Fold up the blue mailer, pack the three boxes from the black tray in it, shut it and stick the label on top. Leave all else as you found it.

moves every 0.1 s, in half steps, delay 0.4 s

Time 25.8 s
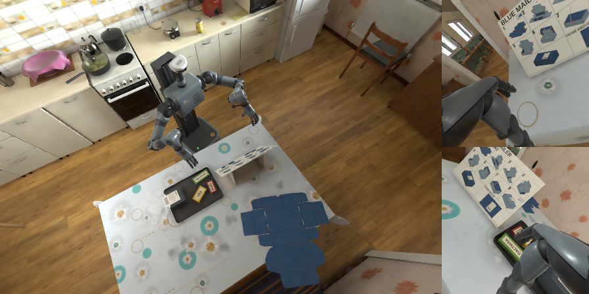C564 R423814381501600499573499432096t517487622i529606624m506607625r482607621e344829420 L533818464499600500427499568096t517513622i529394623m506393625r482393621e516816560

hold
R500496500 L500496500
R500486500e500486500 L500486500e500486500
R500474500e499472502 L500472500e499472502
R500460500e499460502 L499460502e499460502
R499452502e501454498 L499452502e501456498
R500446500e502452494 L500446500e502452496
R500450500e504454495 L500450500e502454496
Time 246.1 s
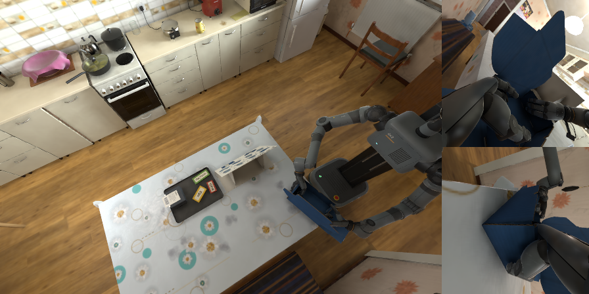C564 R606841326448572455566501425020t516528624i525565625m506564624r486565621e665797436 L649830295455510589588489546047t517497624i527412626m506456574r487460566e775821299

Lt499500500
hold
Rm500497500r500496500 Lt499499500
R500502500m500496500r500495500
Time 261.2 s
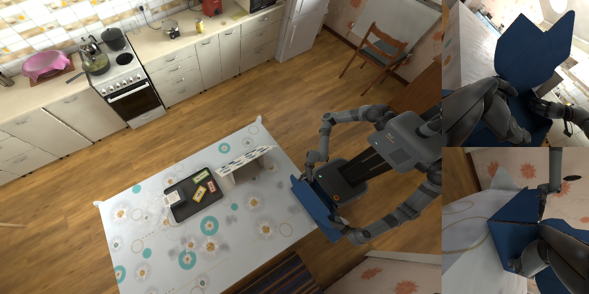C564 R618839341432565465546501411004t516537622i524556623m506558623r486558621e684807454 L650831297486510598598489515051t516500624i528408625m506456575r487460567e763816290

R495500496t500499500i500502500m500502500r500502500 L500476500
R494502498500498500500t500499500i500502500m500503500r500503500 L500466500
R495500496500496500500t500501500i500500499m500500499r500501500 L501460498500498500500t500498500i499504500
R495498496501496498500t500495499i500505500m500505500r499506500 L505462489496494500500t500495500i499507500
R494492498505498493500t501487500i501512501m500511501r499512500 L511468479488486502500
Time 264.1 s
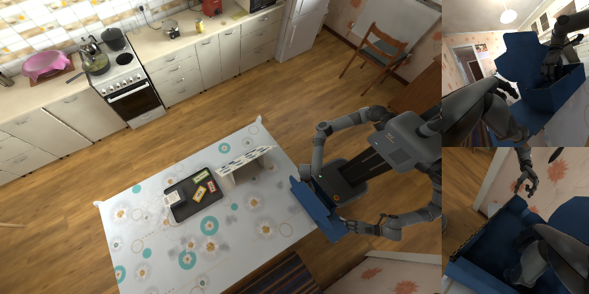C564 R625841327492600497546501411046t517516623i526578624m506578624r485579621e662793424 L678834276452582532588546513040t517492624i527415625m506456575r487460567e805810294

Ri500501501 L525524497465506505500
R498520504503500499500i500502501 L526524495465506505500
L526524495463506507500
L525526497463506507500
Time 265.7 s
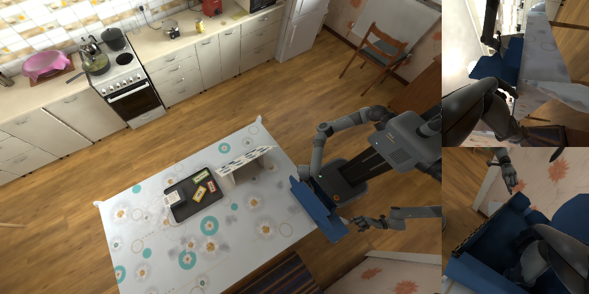C564 R626844326493600495546499411046t517515624i526577625m506578624r485579621e662795423 L699851270435561455574538445040t517492624i527415625m506456575r487460567e826790292

L494510489465506507500
L493510486465504507500
Rt501498500 L493510486465504505500e488508493
L492508488468506504500e487506490
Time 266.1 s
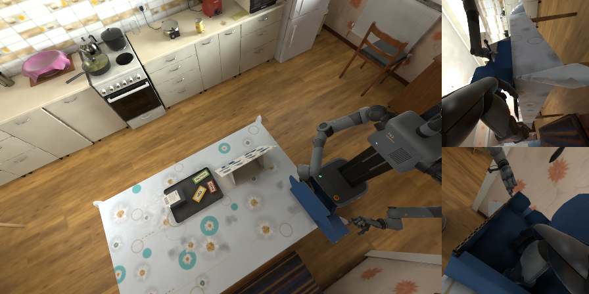C564 R626844326493600495546499411046t517515624i526577625m506578624r485579621e662795423 L698852267430544444569525433040t517492624i527415625m506456575r487460567e824791290

Ri501506501 L496506490477504504500e491504494
L497506492486502503500
hold
L496502498498500499500
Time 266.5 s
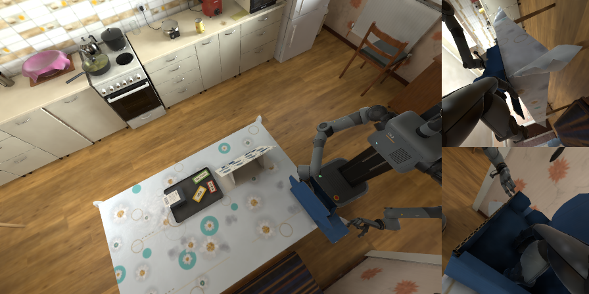C564 R625844327493600496546499411046t517516624i526578624m506578624r485579621e662795423 L697853265426524438566510425040t517492624i527415625m506456575r487460567e822793289

Ri501507501
Rt501497500 L498502499
Rt501497501
R499522502
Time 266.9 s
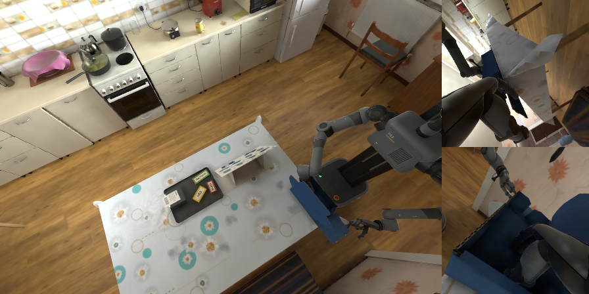C564 R625844327493600495546499411046t517516623i526578625m506578624r485579621e662795423 L696854263424515437564502423040t517492624i527415625m506456575r487460567e820793288

L497502497
Rt500497500 L497504497
R499522502t500497500
hold
Ri501508500
Rt500497500
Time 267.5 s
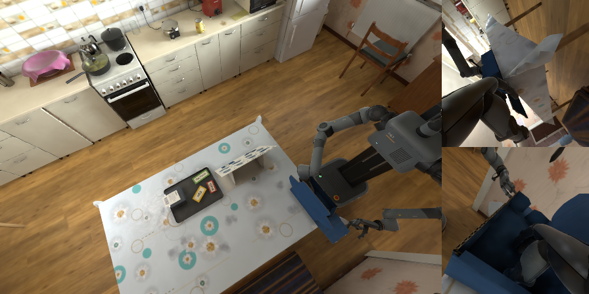C564 R625844327493600495546499411046t517516624i526578625m506578624r485579621e662794423 L696853263424515437564501423040t517492624i527415625m506456575r487460567e820793288

L496496498501502498500t500506500i500494500
Ri501508501 L496488500503506497500t500511500i501490500
L495476502508514497500
Rt500496500 L492460503511522494500
L488450504514528493500
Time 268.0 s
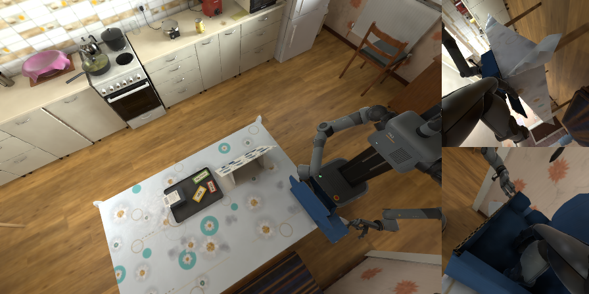C564 R625844327493600496546499411046t517516624i526578624m506578624r485579621e662794423 L696854263424515437564501423040t517492624i527415625m506456575r487460567e820793288

L484448507516530492500
L473456508516530492500t500504500i500495500
L452470511517530494500t500505500i500494501
Rt500498501 L435482510517528496500
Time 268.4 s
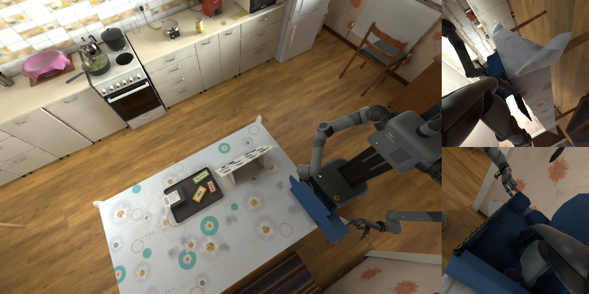C564 R625844327493600495546499411046t517515623i526578625m506578624r485579621e662795423 L695848264419520445556504417056t516503624i528405625m506456575r487460567e819784279

Rt500499501 L424494512517526496500
L420498515517524496500
L423498514514522497500
L434500514512516498500
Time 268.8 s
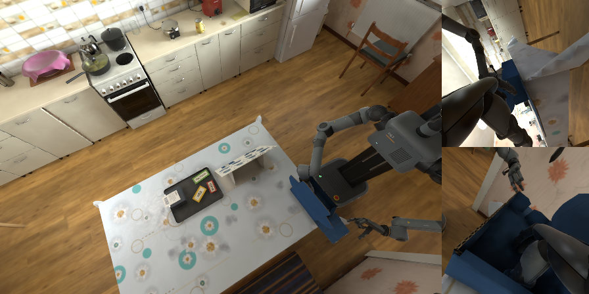C564 R625844327493600495546499411048t517514623i526578625m506578624r485579621e662795423 L689839267410529468537512408062t516507624i528400625m506456575r487460567e808768264

Rt500499500 L449502514507510499500
Ri501508500 L462502515505504498500
L469500513
L472502515
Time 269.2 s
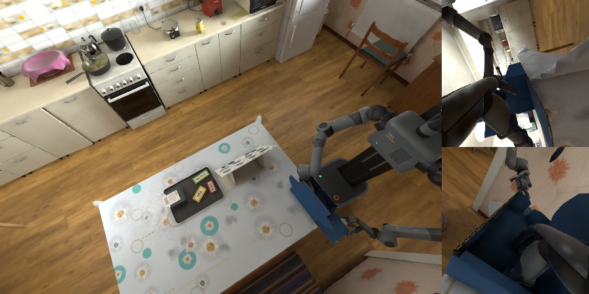C564 R625844327493600496546499411047t517514624i526578625m506578624r485579621e662794423 L675837271407534486522521405064t516508623i529399625m506456575r487460567e793772259

Rt499500500 L475502514
Ri501508501 L485504509t501497501i500501501
Rt499500499 L502502496t501492502i500506502m500500499r500500499
L524502484498498499500t500484503i499515503m500500497r500500497
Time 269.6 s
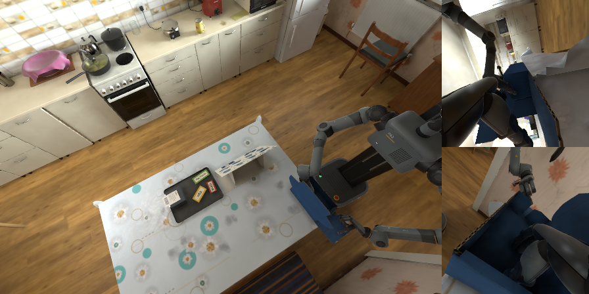C564 R625844327493600496546500411047t517514624i526579625m506578624r485578621e662794423 L664837275407535494516526405064t516508623i529399625m506456575r487460567e785776258

L544502472496496500500t500474502i498525502
L560504470493492501500t501469500i498530500m500500497r500500497e549468502
L571506473490484503500t500510497i501489497m500500502r500500502
Rt500501500 L576506477486478503500t500518497i502484497m500500503r500500503
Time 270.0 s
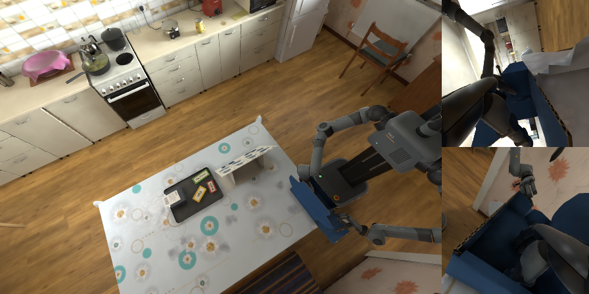C564 R625844327493600496546500411047t517515624i526579625m506578624r485579621e662794423 L662837277407535494516526405060t517505624i528401626m506456575r487460567e784777258

L579506480484478502500t499514498i501488498
Ri501507501 L572510482484476502500t500501499i500501499
Rt501501501 L561520484485474505500t500497500
L544532488484472507500t500498500i500502500
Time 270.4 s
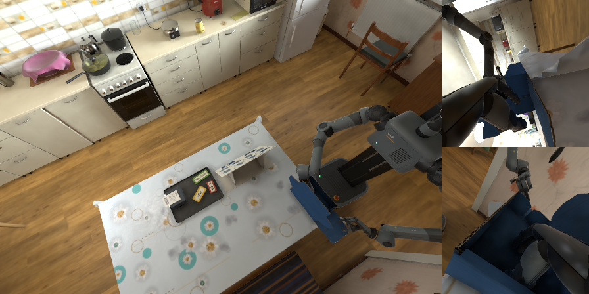C564 R625844327493600495546498411048t516514623i526579625m506578624r485579621e662795423 L672837272407534487521522405019t517478626i526429628m506456572r487460563e795771259

L524546488484470507500i500502499
L513554490484470507500e541592575
Rt501501500i501507500 L506556491486470507500e527596582
L503550493489474506500e516584578
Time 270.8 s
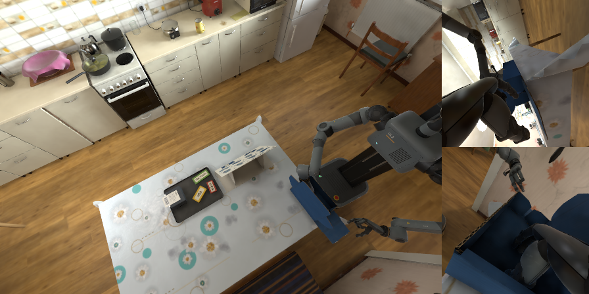C564 R625844327493600495546498411047t516514623i526579625m506578624r485579621e662795423 L689839267410530467537511408043t517495624i527413626m506456575r487460567e811768266

L502536496492482503500e508558559
L499520497496488500500e503532536
L498510499e500512515
Le500502504
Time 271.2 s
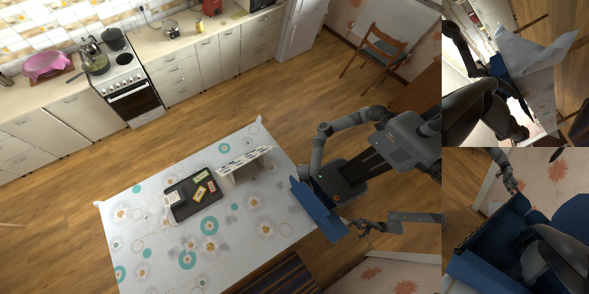C564 R625844327493600495546499411047t516515624i526578625m506578624r485579621e662794423 L695849264420519443558503419041t517493624i527415625m506456575r487460567e820786281

hold
Rt501501500
hold
hold
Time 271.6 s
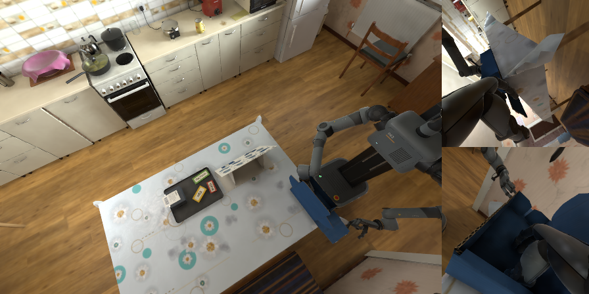C564 R625844327493600495546499411047t517515624i526579625m506578624r485579621e662794423 L696853264425515435566501425041t517493624i527415625m506456575r487460567e821794289

L497500497
Ri501506500 L495500496
hold
L496502498500500500500
Ri500505501
Rt502501500
Le498490484
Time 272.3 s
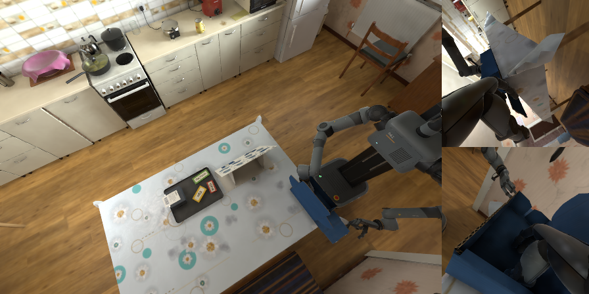C564 R625844327493600495546499411047t517515624i526579625m506578624r485579621e662794423 L696853263425515435566501425041t517493624i527415625m506456575r487460567e821794289

Le493480469
Rt502502500 Le488474461
Le484470459
Le486474466
hold
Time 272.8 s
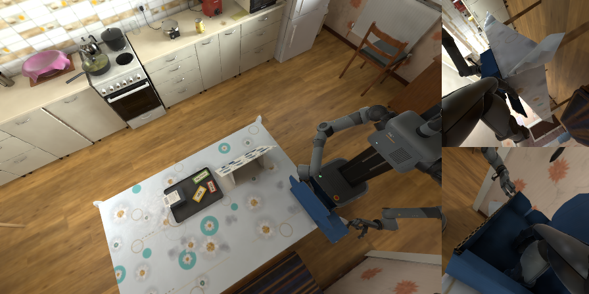C564 R625844327493600495546499411047t517515624i526579625m506578624r485579621e662794423 L696853263425515435566501425041t517493624i527415625m506456575r487460567e820794288

hold
Ri500505501
hold
hold
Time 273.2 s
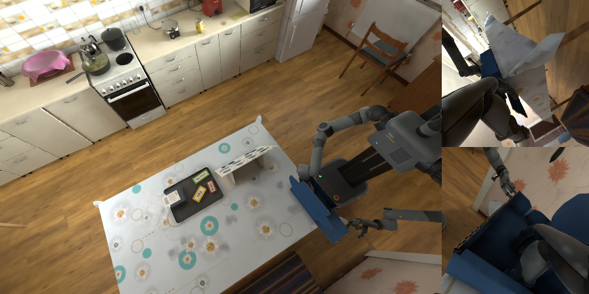C564 R625844327493600495547499411047t517515624i526579625m506578624r485579621e662794423 L696853263425515435566501425041t517493624i527415625m506456575r487460567e817788280

L493502495
L487502490
L476502484
Rt501503500 L469500481
L469494481501502498500
L473486482502502496500
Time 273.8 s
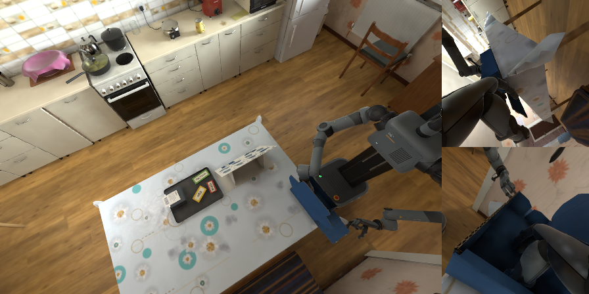C564 R625844327493600495547499412047t517515624i526578625m506578624r485579621e662794423 L696853263425515435566501425041t517493624i527415625m506456575r487460567e817788280

L482474486502504494500
Ri500504500 L490464492504506491500
L495460496505508489500e512466486
L496460498506508490500t500503500i500496501e510464485
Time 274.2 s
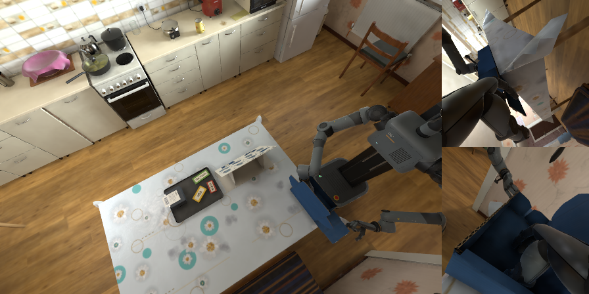C564 R625844327493600495547499411047t517515624i526579625m506578624r485579621e662794423 L690853260425515436565501424041t517493624i527415625m506456575r487460567e814790279

L493456501508510486500i500495501e512470492
L492454503511510483500i500495500
L488448502515510480500t500504500i500495500
Ri500504501 L486448503520512478500t500506499i501492499e496466479
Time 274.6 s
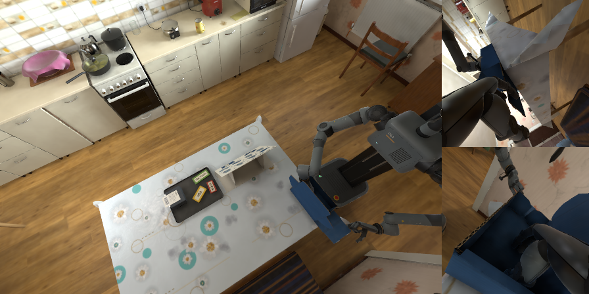C564 R625844327493600495546499411047t517515624i526579625m506578624r485579621e662795423 L688845258423521439562499422041t517493624i527415625m506456575r487460567e815786277

L481448505522512477500t500506499i501492499e481442456
L475448509523512475500t500504500i501494499
L472448515525508476500
L472452521525506476500t500503500i500497499
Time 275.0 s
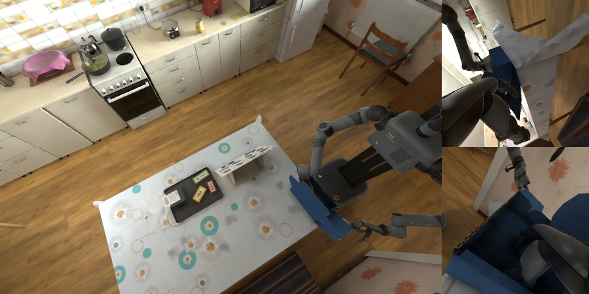C564 R625844327493600496546499411047t517515624i526579624m506578624r485579621e662794423 L687836259422534447556498417047t517497624i528409625m506456575r487460567e818782277

L468458526525504476500t500504500i500496500
L466462530525504476500i500496500
Ri500504501 L466468531522504477500t500505499i500494499
L464474535522504479500t500503500i500496499
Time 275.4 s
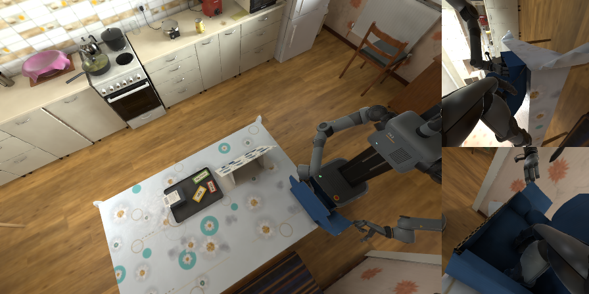C564 R625844327493600495546499411047t517515624i526578625m506578624r485579621e662795423 L683825262427556461549503413057t517503624i528402624m506456575r487460567e813771268

L463482537521504480500t501505498i501493497
L463488537520504482500
L472494527515504489500
L482498517509504493500i500498499
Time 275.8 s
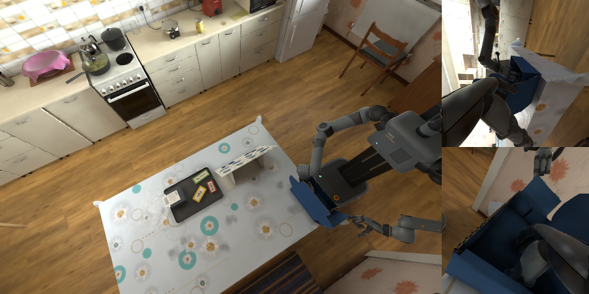C564 R625844327493600495546499411047t517515624i526579625m506578624r485579621e662795423 L678817268436572473547509412063t516507624i529398625m506456575r487460567e804766261

L490502509i500501500
L495502502i500504501
Ri500504500 Li500505502
Li499506502
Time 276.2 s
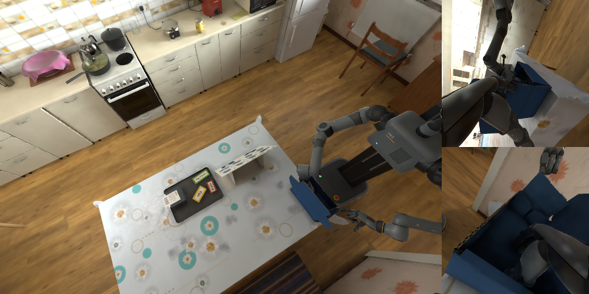C564 R625844327493600495546499411046t517515624i526578625m506578624r485579621e662795423 L671814278447583487546515412071t517512621i529392622m506456575r487460567e793768258

Li499506502
Lt500500501i500506502
Rt500501500 Li500505502
Li500504501
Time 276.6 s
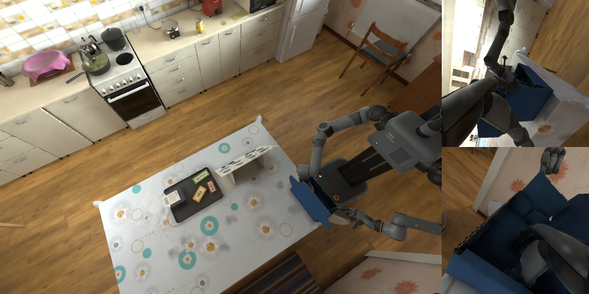C564 R625844327493600495546499411046t517516624i526578625m506578624r485579621e662795423 L670813279448585489545516412069t517512621i529396623m506456575r487460567e792769258

hold
Li500500499
Li500498500
L496502500501500498500t500501500i501497500
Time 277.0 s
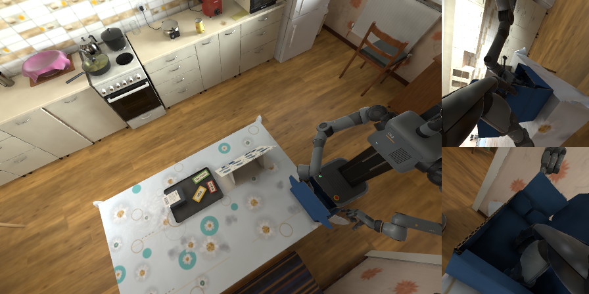C564 R625844327493600495546499411046t517516624i526579625m506578624r485579621e662795423 L670813279448585489545516412065t517512622i528404626m506456575r487460567e792769258

L491502505502500496500
L484500513504500491500i501497499
L476500523504500484500i501496499
L469504528504500480500
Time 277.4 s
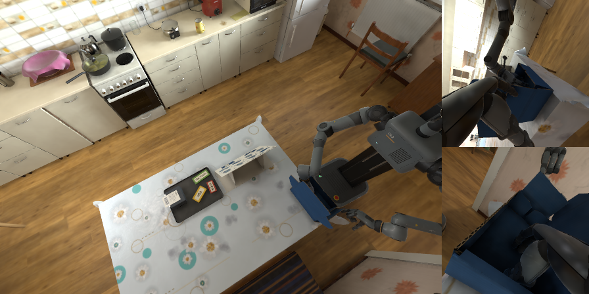C564 R625844327493600495546499411046t517515624i526578625m506578624r485579621e662795423 L670813279448585489545516412064t517512622i528407626m506456575r487460567e792769258

Ri500503501 L465508533502498475500i501496499
L467512534498496473500
L468516532496494473500
L468524532494494472500i501496499
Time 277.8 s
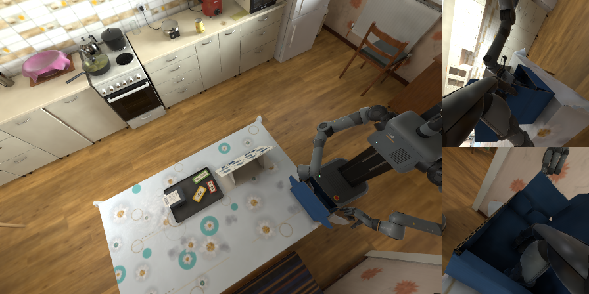C564 R625844327493600495546499411046t517515624i526578625m506578624r485579621e662795423 L668813282453588491546515412066t517513622i528404626m506456575r487460567e787770257

L469532528490494472500
L474536522486494475500
Ri500504500 L478540517487494480500
L483538510487496484500i500497499
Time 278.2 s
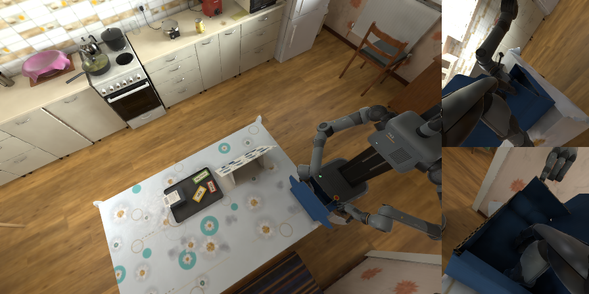C564 R625844327493600495546499411047t517515624i526578625m506578624r485579621e662795423 L662816290472595489550505413066t517513622i528403626m506456575r487460567e772774255

L490530504489496489500i500498499
Rt500501501 L493518501493498495500
L496510498i500501500
hold
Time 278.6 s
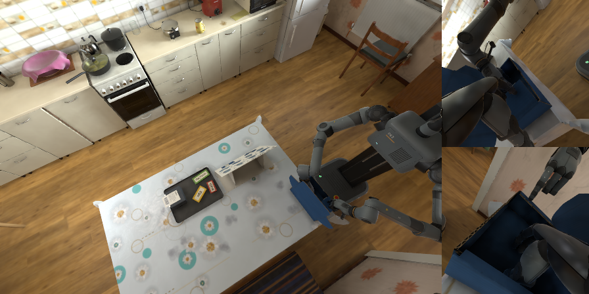C564 R625844327493600495546499411046t517515624i526578625m506578624r485579621e662795423 L658822295490597480552488416068t517513622i528401625m506456575r487460567e758777257

Ri500503501 Li500502501
Li500503501
Rt500500499 Li501495499
Lm500500502
